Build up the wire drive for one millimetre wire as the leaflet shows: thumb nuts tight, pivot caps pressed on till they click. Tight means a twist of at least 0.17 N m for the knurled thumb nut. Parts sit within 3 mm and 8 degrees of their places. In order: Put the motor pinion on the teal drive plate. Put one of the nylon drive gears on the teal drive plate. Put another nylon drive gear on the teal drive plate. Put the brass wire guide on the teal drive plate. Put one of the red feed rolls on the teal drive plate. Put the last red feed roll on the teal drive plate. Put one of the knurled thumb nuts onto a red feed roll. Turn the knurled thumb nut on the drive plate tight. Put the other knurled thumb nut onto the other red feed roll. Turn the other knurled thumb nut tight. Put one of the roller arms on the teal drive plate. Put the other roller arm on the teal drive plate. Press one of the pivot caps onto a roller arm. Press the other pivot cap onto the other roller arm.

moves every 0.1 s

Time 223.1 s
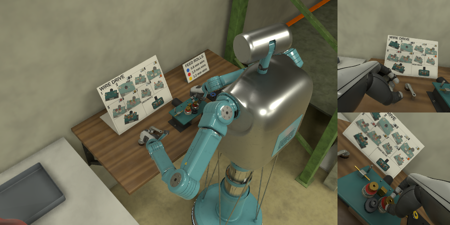C547 R535837585500600499430500572009t514529624i515563625m506544564e618791600 L477826515534567566589500454022t515471625i524434626m506435626e510770410

R499499500501558500500t504514496i502489497
R499499499501539499500i502490497
R499499499501516499500
hold
hold
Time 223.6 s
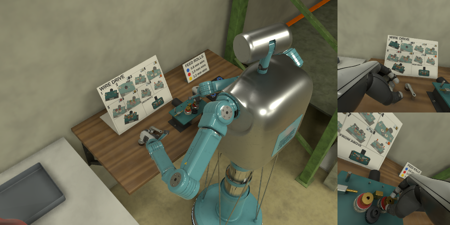C547 R535837584499600500479500598010t514529624i516563625m506545563e607797588 L477826515534567566589500454022t515471625i524434626m506435626e510770410

hold
R499499500500498499500t502508498i500494498
R499499500500493499500t500501500i500499500e501496508
R498498500499473499500t500499500i500501500
R498497500499453499500t500498500i501501500
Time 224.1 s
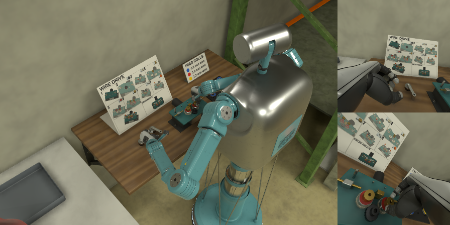C547 R534836584500600500456500590013t513527625i516565625m506545563e610795592 L477827515534567566589500454022t515471625i524434626m506435626e510770410

R500498500500442499500t500498500i500502500e536476542
R502500500500439499500t500498500i500503500
R502501500499439499500t500498500i500503500
R501501499498440499500
R500500500498445499500m500499504e505461528
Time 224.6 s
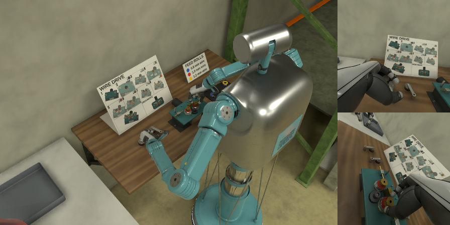C547 R534836584501600501400501505017t514524625i516568625m506545563e624781611 L477827515534567566589500454022t515471625i524434626m506435626e510770410

R500499501499451500500t501500500i500501500m500498507
R500499501499455500500t501500500i499501500m500498507
R500500501499458500500m500500506
R499499502499459500500m500500502
R499499501499458500500m500500502
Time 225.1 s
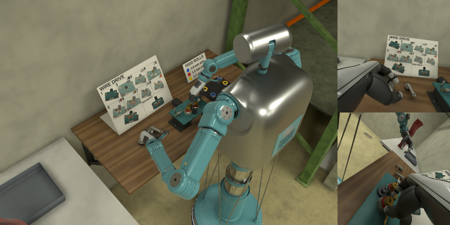C547 R535836585501600501421502439017t515524625i515569625m506543571e618767618 L477827515534567566589500454022t515471625i524434626m506435626e510770410

R499499500498454500500m500500502
R499500499499449500500
R499501499499444500500m500501502
R499501499500445500500
R500500499500464499500
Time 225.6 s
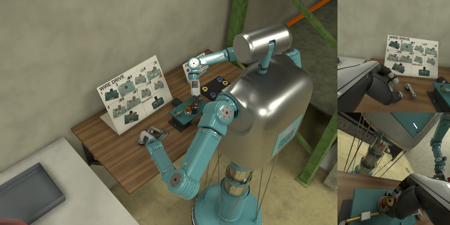C547 R534836584500600499507499400017t515524625i515569625m507543574e598768609 L477827515534567566589500454022t515471625i524434626m506435626e510770410

hold
R501501501501497499500
hold
hold
hold
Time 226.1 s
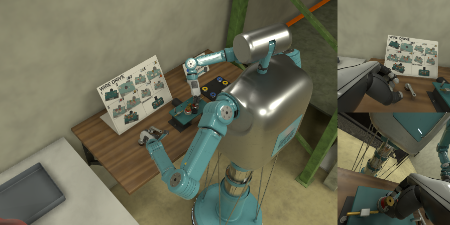C547 R534836584501600500513500401017t515524625i515569625m507544574e594768607 L477827515534567566589500454022t515471625i524434626m506435626e510770410

R501500501500501501500t501506500i500496500
R501500501500502501500
R501501501500504501500i500495500
R500501500500509500500t500501500i500499500
R500501500501528500500t500507498i501493498m500500499e525500515
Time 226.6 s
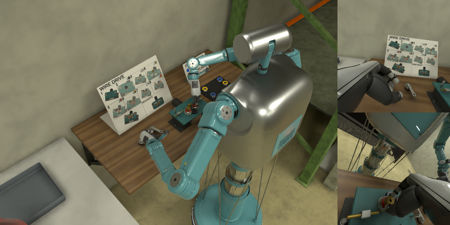C547 R534837584500600500501500400012t515528625i515566626m507544574e596768608 L477827515534567566589500454022t515471625i524434626m506435626e510769410

R500500500501546500500t501512496i502488496m500500497
R501500501500552501500t501515495i502486496
R501500500499551501500t503515496i502486496m500500497e541497515
R501499500499547501500m500500497
R501499500499543501500m500500497e526498507
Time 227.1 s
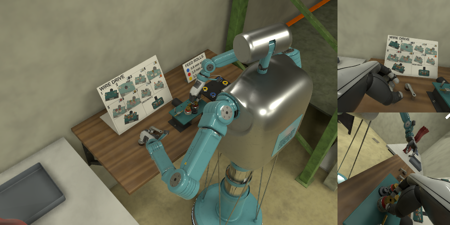C547 R535837585501600501424501435009t514531624i516565625m507544569e616767617 L477827515534567566589500454022t515471625i524434626m506435626e510769410

R500500499499540501500m500500497
R500500499500541501500
R500500499500543501500m500500497
R500500499500546501500
R499499499500552501500
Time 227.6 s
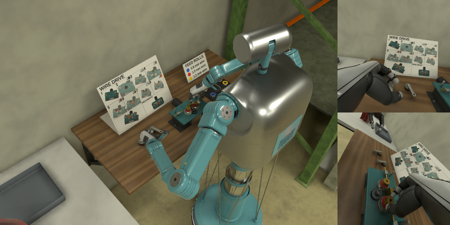C547 R535837585501600500400501507009t514531624i516565625m507544565e624776614 L477827515534567566589500454022t515471625i524434626m506435626e510769410

R499499500501557501500t505514496m500501497
R499499500501560501500
R498499500501560501500e468532461
R498499500501560500500
R498499500501558500500
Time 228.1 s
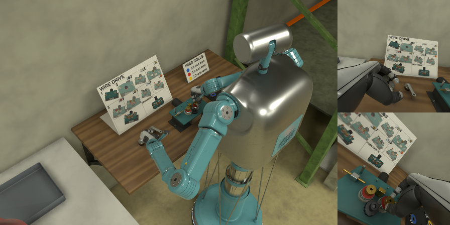C547 R535837584500600499456501590010t515530624i516564625m507545563e614793596 L477826515534567566589500454022t515471625i524434626m506435626e510769410

R499499500501539500500
R499499500501517500500
R499499500
hold
hold
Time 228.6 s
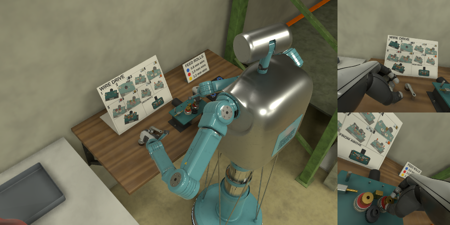C547 R535837584500600500480500598010t515530624i516564625m507545563e607797588 L477826515534567566589500454022t515471625i524434626m506435626e510769410

R498499500501498500500t502509498i501493498e498497504
R497498501501493500500t500501500i500499500
R497497501501473500500t500499500i500501500
R498497501500453499500t500499500i500502500
R500498501500442499500t500499500i500502500e536476542
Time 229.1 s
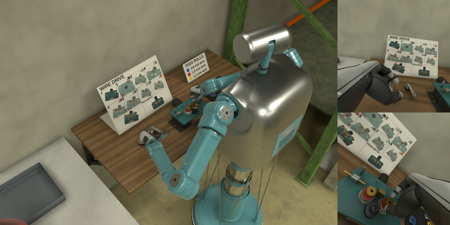C547 R534836584501600501438500579014t515527625i515565625m507545563e613793596 L477827515534567566589500454022t515471625i524434626m506435626e510769410

R501499501500440499500t500499499i500503500
R501500500499439500500t500498499i500501500
R500500500499440500500e519461534
R500499501499446500500t500498500i500501500m500499503
R500499501499452500500m500499507
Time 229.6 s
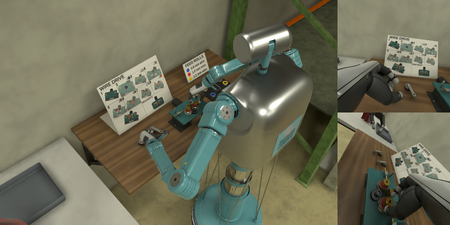C547 R534836584501600501401501488016t514525624i515567625m507544564e624776614 L477827515534567566589500454022t515471625i524434626m506435626e510769410

R500499501499455500500i500502500m500499509
R499499502499457500500t501500500
R499499502499459500500m499500502
R499499501500458500500m499500502
R499499500500454500500m500500502
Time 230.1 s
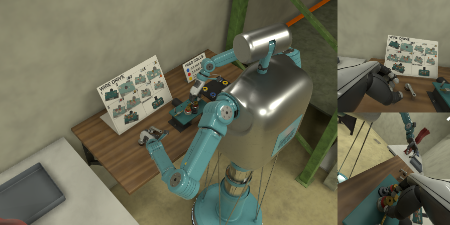C547 R534836585500600502437501422017t515524624i516569625m506543572e615765618 L477827515534567566589500454022t515471625i524434626m506435626e510770410

R499499500499449499500m500500502
R499501499499444499500m500500502
R499501499500445500500
R500501499500464500500
hold
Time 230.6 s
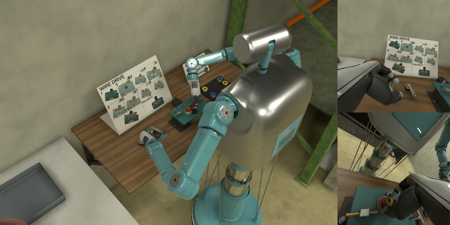C547 R534836584499600500510500400017t515524624i516569625m506543574e595767608 L477827515534567566589500454022t515471625i524434626m506435626e510770410

R501500501501497499500
hold
hold
R500501500500501500500t500504500i500496500
R501502500500502500500
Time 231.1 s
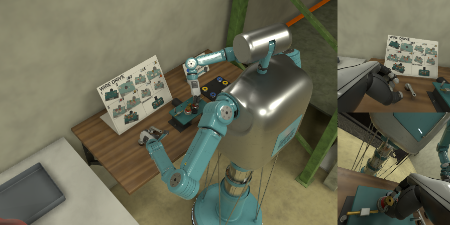C547 R534836584500600500512500401016t515525624i516569625m506543574e594767607 L477827515534567566589500454022t515471625i524434626m506435626e510770410

R501502500500504500500t500504500
R500501500500509500500t500503500i500496500
R500500501500528500500i500497500e525500515
R500500501501546500500t501507498i501492498m500500498
R501500501500552500500t501513496i501487496m500500497
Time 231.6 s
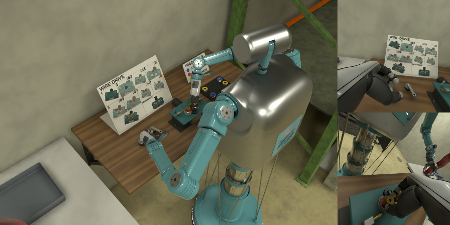C547 R534837585501600501475502403011t515529624i516565626m506543574e604767613 L477827515534567566589500454022t515471625i524434626m506435626e510770410

R501500500500549501500t502513496i502486495m500500497
R501500500500545501500t502514496i502485495m500500497e531492513
R501500500500542501500m500500497e525495508
R501500500499539501500m500500497
R501500499499539501500m500500497
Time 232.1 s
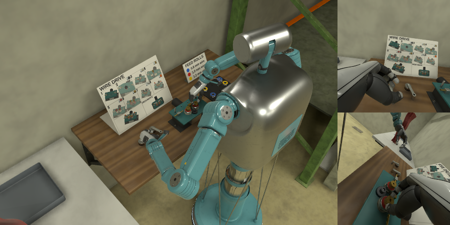C547 R535837585501600501410501457009t514530624i516564625m506543569e619766618 L477827515534567566589500454022t515471625i524434626m506435626e510769410

R500500499500541501500
R500500499501544501500m500500497
R500500500501548501500
R499500500500554501500m500500497
R499499500501559501500
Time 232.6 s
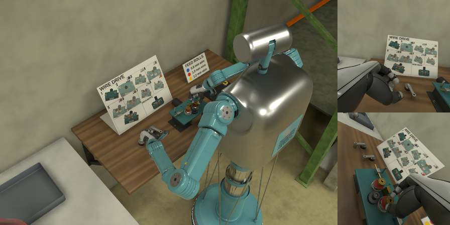C547 R535837584501600500408501540009t514530624i516564625m506543565e623781610 L477826515534567566589500454022t515471625i524434626m506435626e510769410

R499499500501561500500e470534463
R499499500501561500500t504514496m500501498
R499499500502560500500
R499499500502545500500
R499499500501522500500
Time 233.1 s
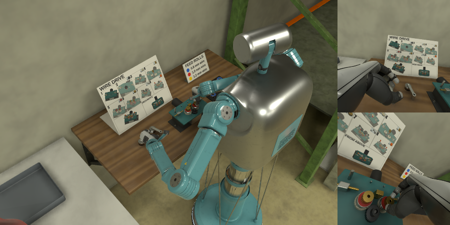C547 R535837584500600500477500597010t514530624i516563625m506544563e608795590 L477827515534567566589500454022t515471625i524434626m506435626e510770410

R499499500501506500500
hold
hold
R499499500500498500500t503511497i501491497e498497504
R498498500500493500500t501503499i500497499
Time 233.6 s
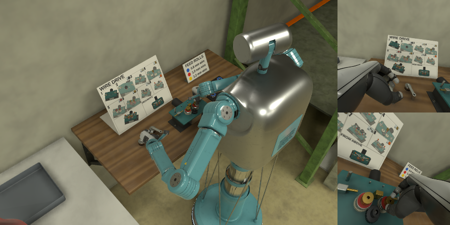C547 R535837584500600500479500598010t514530624i516563625m506544563e607795589 L477827515534567566589500454022t515471625i524434626m506435626e510770410

R498497500500474500500t500499500i500501500
R498496500500453499500t500499500i500501500
R500498500500442499500t500499500i500502500e536475542
R501499501500439499500t500498500
R501500501499439499500
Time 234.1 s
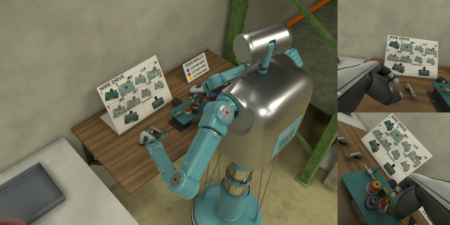C547 R534836584501600501411500545014t514526624i515566625m506544563e619786605 L477827515534567566589500454022t515471625i524434626m506435626e510769410

R501500500499440500500e519462532
R501500500499446500500t500498500i500501500m500499504
R501499501499453500500i500502500m500499506
R500500501498457500500t501499500m500501507
R499500502499459500500i500502500m500500505
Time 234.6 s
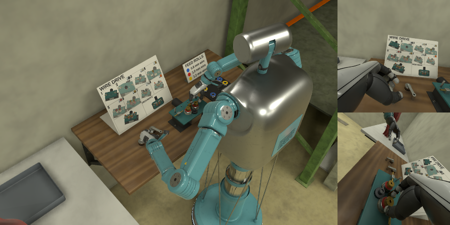C547 R535836584501600501409501459017t515525624i515568625m506544569e621768618 L477827515534567566589500454022t515471625i524434626m506435626e510770410

R499499502499461500500m500500502
R499499501499460500500m500500502
R499500500499456500500m500500502
R499500499500452500500
R499500499500447500500m500500502
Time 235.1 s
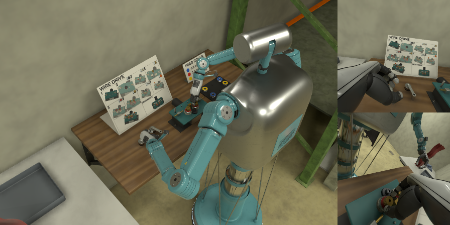C547 R534836585500600501464501407017t515525624i515569625m506543572e609766615 L477827515534567566589500454022t515471625i524434626m506435626e510770410

R500501499500444499500m500500502
R500501499499458499500m500500502
R500501500500480500500
hold
hold
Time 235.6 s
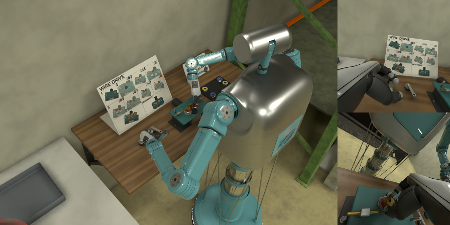C547 R534836584500600500512500401017t515525624i515569625m507543574e594767607 L477826515534567566589500454022t515471625i524434626m506435626e510770410

R500500500
Rt500503500i500498500
Rt500504500i500497500
R501501500501502499500
R501501500500504499500t500503500i500497500
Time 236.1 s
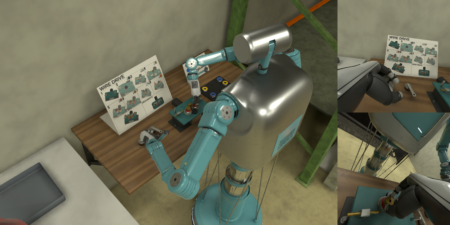C547 R534836584501600501510501401012t515528624i515567625m507543574e594767608 L477827515534567566589500454022t515471625i524434626m506435626e510769410

R500501500500512500500t500503500i500497500e511499507
R500501500501532500500t500498500
R501500500501548500500t501500500i500501500
R501500500500551501500t501506499i501495499m500500499e545498520
R500499501500548502500t501513497i501489497m500500497
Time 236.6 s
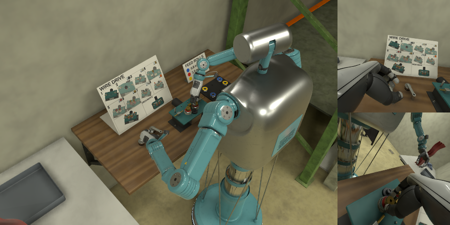C547 R535837584501600502454502411012t515528624i516566625m507543574e609767615 L477826515534567566589500454022t515471625i524434626m506435626e510769410

R499500500500545501500t501515496i502486496
R500499500499542501500m500500497
R500499500499539501500t501514496i502486496m500500497e520505502
R500500499500539501500m500500497
R500500499500542501500m500500497
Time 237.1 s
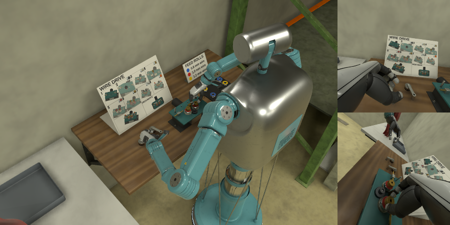C547 R535837584501600501404502473009t514530624i516565625m507544568e621768618 L477827515534567566589500454022t515471625i524434626m506435626e510770410

R499499500500544501500t502514496m500500497
R499499501500549501500
R499500501501555500500t503514496m500500497
R499499501501560500500e478536468
R499499501501561500500
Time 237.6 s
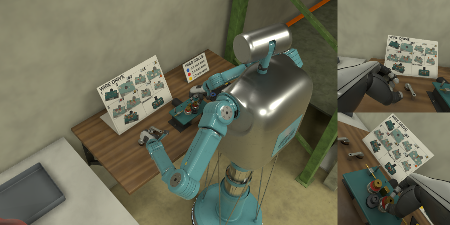C547 R535837584501600499422501562009t515530624i516564625m507544564e620785606 L477827515534567566589500454022t515471625i524434626m506435626e510770410

R499499501502560500500m500501498
R500499500502558500500e460521458
R500499500502541500500
R500499500501518499500
hold
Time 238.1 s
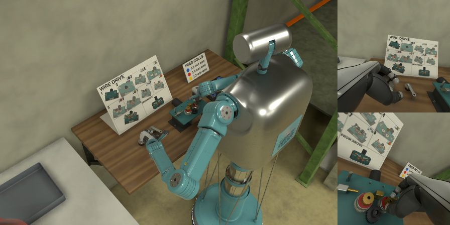C547 R534837584500600500479500598010t515530624i516564625m507545563e606795590 L477827515534567566589500454022t515471625i524434626m506435626e510770410

Rt503514496i501489497
Rt502509498i500494499
Rt501505499i500497499
R500499500500498500500t500501500i501499500
R501499501500488501500t500499500i501500500
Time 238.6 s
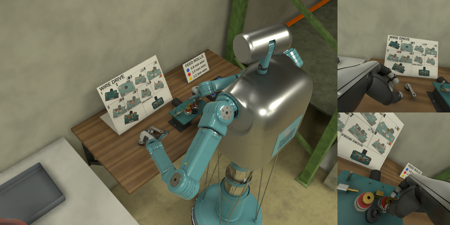C547 R534837584501600500478500598011t515529624i516565625m507545563e606794591 L477827515534567566589500454022t515471625i524434626m506435626e510770410

R500498501500467500500t500499500i501501500
R500498501500450500500t500498500i500502500e533480538
R501499500500442500500t500498500
R502500500499440499500
R501500499499439499500e526464535
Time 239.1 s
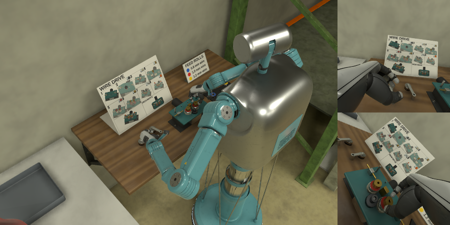C547 R535836584501600501408500539015t515526625i516567625m507545563e620785607 L477827515534567566589500454022t515471625i524434626m506435626e510769410

R500499499499442500500t500498500i500501500m500499505
R500500500499448500500t500499500i499502500m500498507
R500500500498454500500m500498508
R500499501498458500500m500500506
R500499502499461500500m500500502
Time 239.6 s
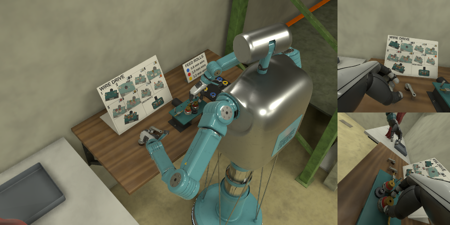C547 R535836584501600501411501455017t515525625i515569625m507543572e621766619 L477827515534567566589500454022t515471625i524434626m506435626e510770410

R499499501499463500500m500500502
R499500500499461499500m499500502
R499499500499456500500e475512488
R499500499499451500500
R500501499500446500500m500501501
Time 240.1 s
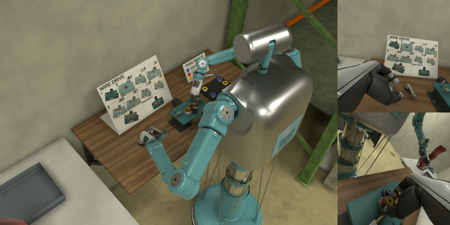C547 R535836585500600500468500405017t515525625i515569625m506543573e608767615 L477827515534567566589500454022t515471625i524434626m506435626e510769410

R500502499500445500500
R500501499500462500500
R500500500500484499500
hold
hold
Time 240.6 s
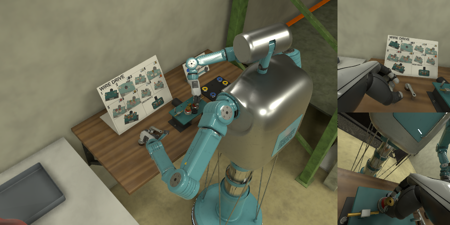C547 R535836584500600500512500401017t515525625i515569625m506543574e595767608 L477826515534567566589500454022t515471625i524434626m506435626e510769410

R499501500501500500500
Rt500506500i500495500
R499501500501501500500
R500501500501503500500i500495500
R500501500500505500500t500503499i500496499
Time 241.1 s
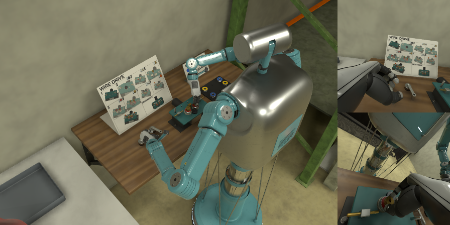C547 R534837584500600501509501400011t515528625i515566626m506543574e595767608 L477827515534567566589500454022t515471625i524434626m506435626e510769410

R500501500500515501500t500509497i501491497m500500498
R500501501501536501500t501515495i502486495m500500497e534502518
R501500501500550501500i502486496m500500497
R501500501499551501500t502515496i502486496m500500497
R500500500499547501500m500500497e535495514
